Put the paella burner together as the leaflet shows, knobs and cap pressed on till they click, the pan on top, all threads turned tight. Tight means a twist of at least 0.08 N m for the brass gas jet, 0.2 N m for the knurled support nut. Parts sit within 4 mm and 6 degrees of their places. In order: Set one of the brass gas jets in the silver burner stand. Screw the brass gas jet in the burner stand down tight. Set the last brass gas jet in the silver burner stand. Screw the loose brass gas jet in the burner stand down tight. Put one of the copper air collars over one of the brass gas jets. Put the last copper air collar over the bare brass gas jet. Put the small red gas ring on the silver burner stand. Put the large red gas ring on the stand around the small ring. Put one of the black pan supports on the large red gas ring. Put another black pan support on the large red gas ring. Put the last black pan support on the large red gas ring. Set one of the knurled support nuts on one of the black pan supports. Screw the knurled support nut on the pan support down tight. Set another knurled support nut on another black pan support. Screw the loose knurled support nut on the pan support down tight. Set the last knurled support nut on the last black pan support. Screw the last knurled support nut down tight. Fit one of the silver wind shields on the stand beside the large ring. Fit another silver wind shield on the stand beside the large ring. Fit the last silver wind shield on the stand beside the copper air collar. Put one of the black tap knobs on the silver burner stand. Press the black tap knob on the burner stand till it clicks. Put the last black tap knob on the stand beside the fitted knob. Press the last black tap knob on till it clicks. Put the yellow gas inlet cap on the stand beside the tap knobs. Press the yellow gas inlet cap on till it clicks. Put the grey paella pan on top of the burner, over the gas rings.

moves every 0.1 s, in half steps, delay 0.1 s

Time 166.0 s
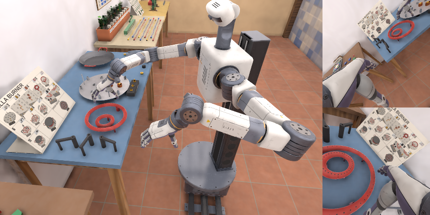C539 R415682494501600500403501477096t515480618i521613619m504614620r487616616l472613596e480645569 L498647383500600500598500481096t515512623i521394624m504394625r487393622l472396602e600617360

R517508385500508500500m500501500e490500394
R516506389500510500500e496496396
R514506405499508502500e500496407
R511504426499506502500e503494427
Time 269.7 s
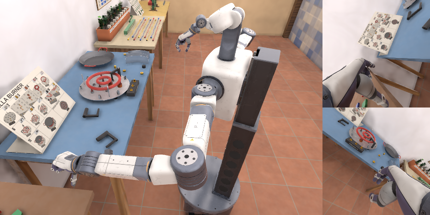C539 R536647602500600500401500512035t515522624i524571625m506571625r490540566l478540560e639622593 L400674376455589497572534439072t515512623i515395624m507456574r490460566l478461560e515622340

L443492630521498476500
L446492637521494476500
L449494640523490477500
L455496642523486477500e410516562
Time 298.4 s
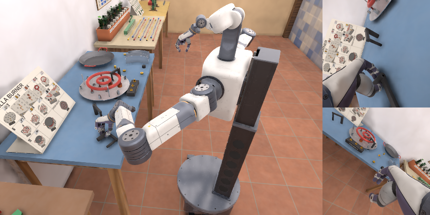C539 R536647602500600500401500512035t515522624i524571625m506571625r490540566l478540560e639622593 L422698444476593471579501438015t515469623i523439625m506439624r490460564l479460558e478632366

Lr500500497l500500498
Lr500500497l500500498
Lr500500497l500500498
hold
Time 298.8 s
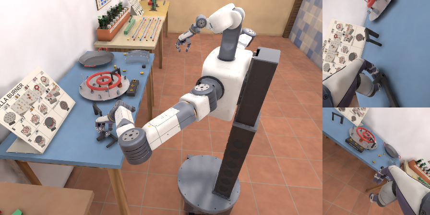C539 R536647602500600500401500512035t515522624i524571625m506571625r490540566l478540560e639622593 L422698444476593471579501438015t515469624i523439625m506440624r491460560l479461555e478631366

Lr500500497l500499498
L498498499504500495500
L500494497510500490500r500499498l500499498
L498488496519502485500t503479493l500499498
L498482496523504483500t502485496i499509497m500507497r499499499
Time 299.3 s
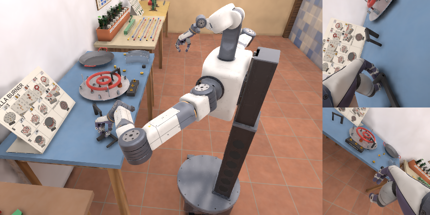C539 R536648602500600500401500512035t515522624i524571625m506571625r490540566l478540560e639622593 L422698444481595474579500438015t515469624i523439625m506440624r491459558l479459553e479631364

L497480498523504483500t502483495i499510497r499499499
L498482499522504481500t502482494m500508497l500499499
L498486499519504485500t502482494m500507497r500499499
L498486499518504486500t502480493i498510496m499508497r500499499
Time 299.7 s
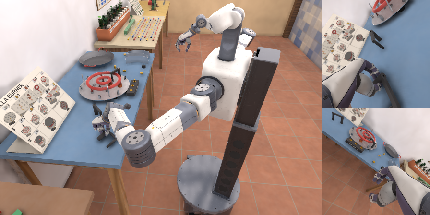C539 R536647602500600500401500512035t515522624i524571625m506571625r490540566l478540560e639622593 L422694444493599490577499436015t515469624i524439625m506440624r490458557l478458551e482628360

L501488498518504486500t503478492i498512496m499509496r500498499
L501488498521504483500
L500490497521504483500
L498492499517504485500t503478492
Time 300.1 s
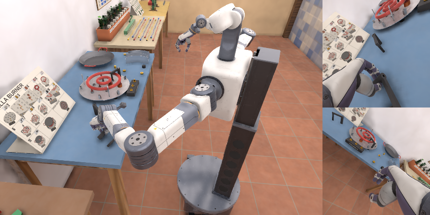C539 R536647602500600500401500512035t515522624i524571625m506571625r490540566l478540560e639622593 L423692444505600505575500433014t515469624i524439625m506440624r490457556l478458551e484628358

L501492498517504485500e502492497
L501494498518506483500
L500492497518506483500
L500494500518506483500
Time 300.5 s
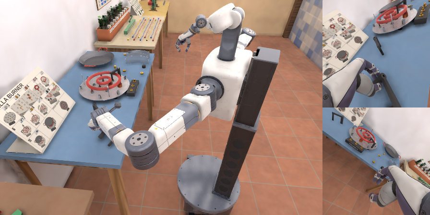C539 R536647602500600500401500512035t515522624i524571625m506571625r490540566l478540560e639622593 L423691444515598515572499431014t515469624i524439625m506440624r490457556l478458551e485627358

L500494500518506483500
L502496501518506483500
L502496501516506482500
L502496501516506482500
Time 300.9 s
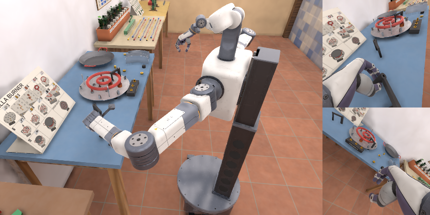C539 R536647602500600500401500512035t515522624i524571625m506571625r490540566l478540560e639622593 L424690444529592526569499427014t515469624i524439625m506440624r490457556l478458551e484628359

L500496500516506482500
L500496500515506484500
L500498500515506484500
L503498500516508482500
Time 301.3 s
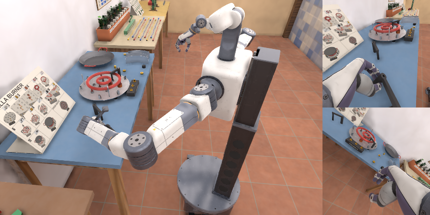C539 R536647602500600500401500512035t515522624i524571625m506571625r490540566l478540560e639622593 L424689445541585534565499424014t515469624i524440625m506440624r490457556l478458551e482631361

L502498501517508481500
L502498501516508482500
L502500501513506482500
L502500501513508482500
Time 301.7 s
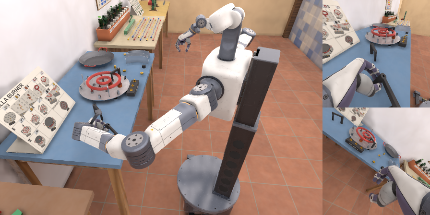C539 R536647602500600500401500512035t515522624i524571625m506571625r490540566l478540560e639622593 L425688445552576540561500421014t514469624i524440625m506440624r490457556l478458551e480634364

L502500501515508481500
L500502503515508481500
L502502501512508481500
L503502502512508481500
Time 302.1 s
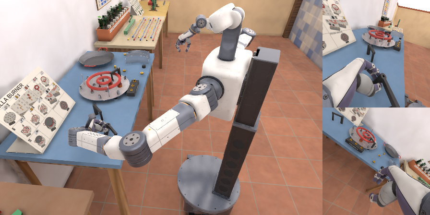C539 R536647602500600500401500512035t515522624i524571625m506571625r490540566l478540560e639622593 L426688446565563544556500417014t514469624i524440625m506440624r490457556l478458551e477638369

L503502502513508480500
L502504504514510478500e485540536
L502506504515510477500
L504506505513510477500e487544540
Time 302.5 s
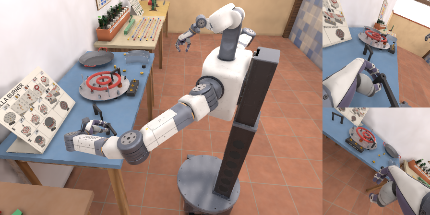C539 R536648602500600500401500512035t515522624i524571625m506571625r490540566l478540560e639622593 L427689446576547545551500414014t514469624i524440625m506440624r490457556l478458551e473645376

L503504502511508483500
L503502502507506488500t505478492
L502500501503504492500
hold
